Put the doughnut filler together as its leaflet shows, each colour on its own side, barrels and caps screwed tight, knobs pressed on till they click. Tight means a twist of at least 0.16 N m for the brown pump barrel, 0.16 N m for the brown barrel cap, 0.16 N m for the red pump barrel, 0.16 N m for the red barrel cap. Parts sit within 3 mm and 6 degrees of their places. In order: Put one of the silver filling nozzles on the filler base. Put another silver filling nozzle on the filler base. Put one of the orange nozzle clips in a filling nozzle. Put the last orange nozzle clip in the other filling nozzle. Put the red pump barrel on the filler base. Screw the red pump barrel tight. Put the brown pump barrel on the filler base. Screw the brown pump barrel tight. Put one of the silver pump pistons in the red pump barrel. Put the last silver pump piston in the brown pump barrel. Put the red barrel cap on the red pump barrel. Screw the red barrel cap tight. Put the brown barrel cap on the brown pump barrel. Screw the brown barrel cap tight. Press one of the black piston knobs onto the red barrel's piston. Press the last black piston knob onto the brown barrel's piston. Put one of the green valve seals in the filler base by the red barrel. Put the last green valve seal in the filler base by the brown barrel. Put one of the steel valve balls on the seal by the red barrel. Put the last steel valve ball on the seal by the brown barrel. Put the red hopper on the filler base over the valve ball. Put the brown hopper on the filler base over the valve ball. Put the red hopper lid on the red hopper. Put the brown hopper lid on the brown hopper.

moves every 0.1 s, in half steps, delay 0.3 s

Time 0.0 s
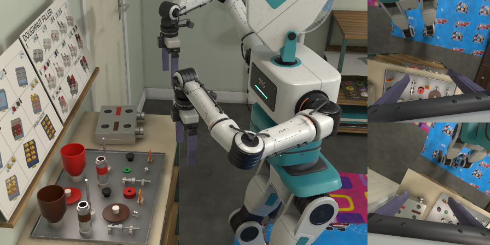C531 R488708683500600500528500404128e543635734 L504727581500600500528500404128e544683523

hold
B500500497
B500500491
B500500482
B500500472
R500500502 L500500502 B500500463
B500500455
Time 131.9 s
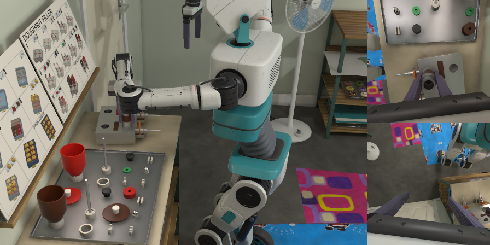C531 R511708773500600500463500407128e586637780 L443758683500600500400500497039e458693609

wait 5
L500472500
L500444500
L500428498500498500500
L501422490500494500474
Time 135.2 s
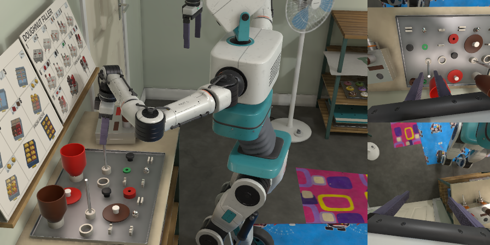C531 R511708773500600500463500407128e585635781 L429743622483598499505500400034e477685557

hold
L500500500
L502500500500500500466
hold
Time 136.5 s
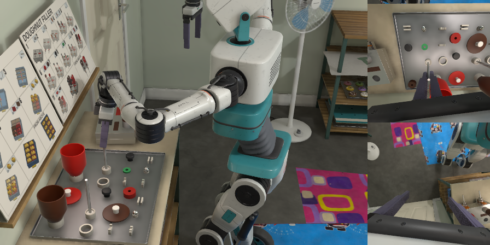C531 R511708773500600500463500407128e585635781 L428747622483599499505500400009e477687557

L508450563
L510452587
L513448598e453476578
L515444600502500500500e458468583
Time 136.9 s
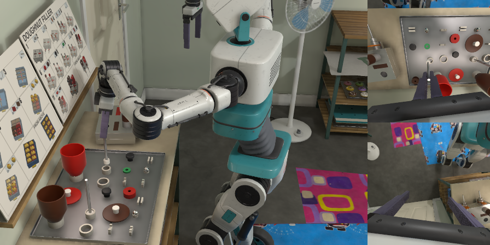C531 R511708773500600500463500407128e585635781 L429738627483599499505500400009e475685560

L513440598e464468587
L513438598e474450586
L513438598e484436587
L513438596e494432588
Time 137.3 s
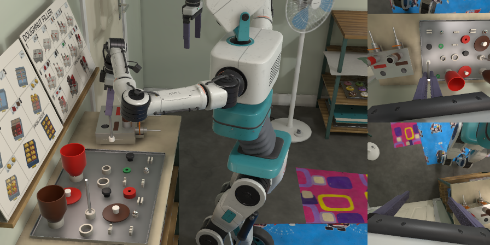C531 R511708773500600500463500407128e585635781 L432724651483599499505500400009e463678582

L513438596e502438591
L513442600e509442595
L515450602e517448600
L514468608e520468604
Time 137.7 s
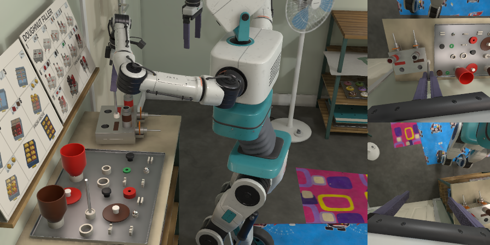C531 R511708773500600500463500407128e585635781 L435712670483599499505500400009e461667597

L516490610e522488608
L514512608e525504603
L513526598e527512595
L509526573e524512570
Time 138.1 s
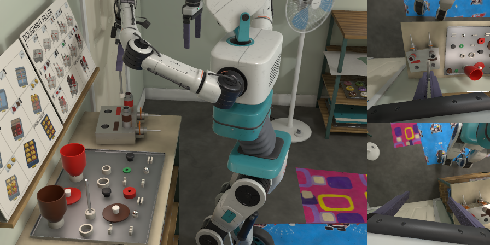C531 R511708773500600500463500407128e585635781 L438703693484599499505500400009e464656620

L506520547
L502512522
hold
hold
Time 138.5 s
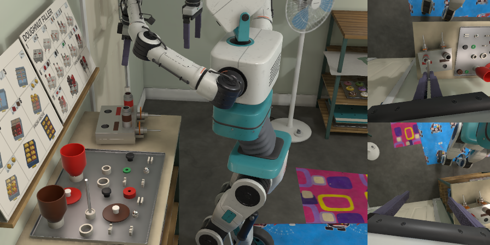C531 R511708774500600500463500407128e585635781 L441707712483599499505500400009e470658641

hold
hold
L500504500
L500508500
L500510500
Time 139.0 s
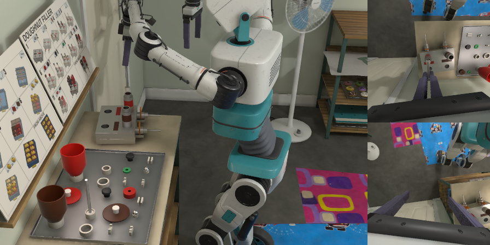C531 R511708773500600500463500407128e585635781 L441708714483599500505500400009e471658643

L500510500
L500510500
L500512500
L500512500
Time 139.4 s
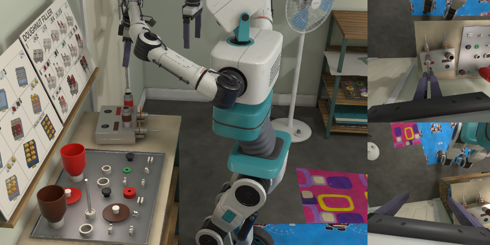C531 R511708773500600500463500407128e585635781 L441710714483599500505500400009e470659643

L500510500
L500508500
hold
hold
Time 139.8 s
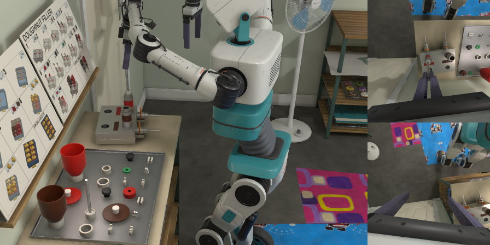C531 R511708773500600500463500407128e585635781 L441712714483599500505500400009e470661643

hold
L502522500
L502546500
L500558500
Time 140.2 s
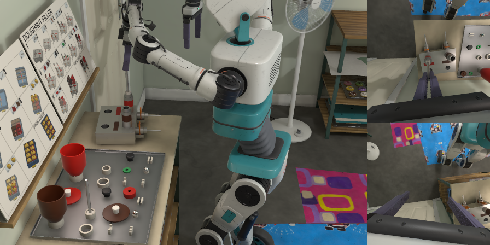C531 R511708773500600500463500407128e585635781 L441714714483599500505500400009e469661642

L498558500e489526493
L500558500e492520499
L502556500
L502554500
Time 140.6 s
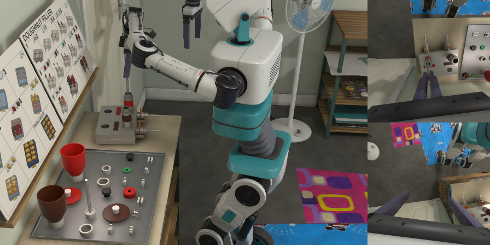C531 R511708773500600500463500407128e585635781 L441724714483599499505500400009e467665641

L500550500
L500538500500502498500
L500522500
L500510500500500500500
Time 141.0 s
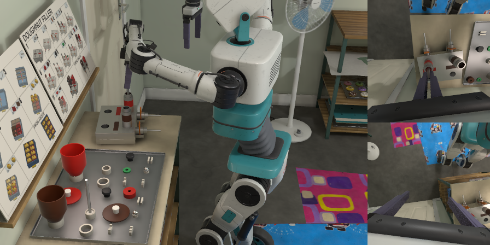C531 R511708773500600500463500407128e585635781 L441736714483599499505500400009e466671640

hold
hold
L500500500500500500525
hold
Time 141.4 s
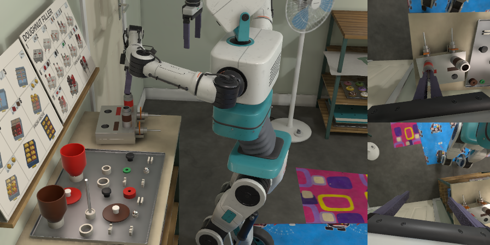C531 R511708773500600500463500407128e585635781 L441741714483599499504500400009e465674640

hold
hold
hold
hold
hold
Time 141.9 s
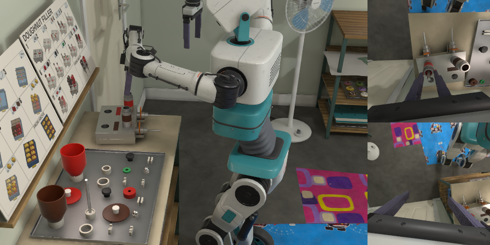C531 R511708773500600500463500407128e585635781 L441741714483599499504500400034e465674640

hold
L500498500
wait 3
L500474500
L500446496
L500440480
